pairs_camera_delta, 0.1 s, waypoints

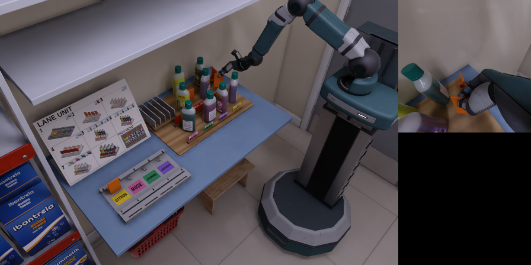R 109 -307 1764, -77 55 33, 7 -44 90, 0, tips 14 39 123, 21 52 124, 5 54 125. Base. Camera 2022, 1 -69 -72

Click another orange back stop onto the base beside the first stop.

position x=+104 y=-19 z=-75 rotation rx=+5.3 ry=+1.9 rz=-11.8 grip=+1 thumb thumb_x=+7 thumb_y=+38 thumb_z=-24 index index_x=-1 index_y=-25 index_z=-15 middle middle_x=+1 middle_y=-14 middle_z=-8 | base forward=+0 left=+0 turn_left=+0.0
